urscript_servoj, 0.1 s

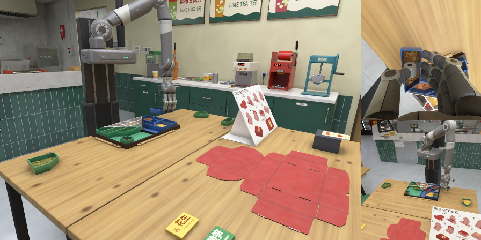R joints -75 53 -6 126 65 2 13, 213 355 96, 5 -1 -100, 99 -15 5, 0, tips 0 -12 175, 30 9 178, 0 9 178, -30 9 178. Torso joints 977. Base. Camera 1491 -424 448, -79 55 -28, 56 83 2
servoj([-1.3012, 0.9291, -0.1022, 2.1906, 1.1413, 0.0391, 0.2321])
rq_move(255)
set_thumb([0.000, -0.012, 0.175])
set_index([0.030, 0.009, 0.178])
set_middle([0.000, 0.009, 0.178])
set_ring([-0.030, 0.009, 0.178])
set_torso([0.977])
set_base([0.000, 0.000, 0.0000])

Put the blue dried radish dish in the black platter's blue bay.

servoj([-1.0907, 0.9192, -0.0003, 2.2360, 1.1829, -0.0601, 0.2576])
set_thumb([0.000, 0.003, 0.168])
set_index([0.030, 0.001, 0.174])
set_middle([0.000, 0.001, 0.174])
set_ring([-0.030, 0.002, 0.175])
